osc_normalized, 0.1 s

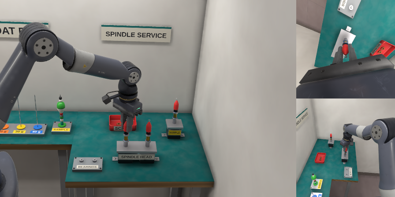R 583 80 151, -1 0 -100, -40 92 0, 19. Base. Camera 186 -1042 921, 34 81 -48, 93 -36 6

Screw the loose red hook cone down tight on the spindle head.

[0.000, 0.000, 0.000, 0.006, -0.005, -0.007, 1.00, 0.000, 0.000, 0.000]
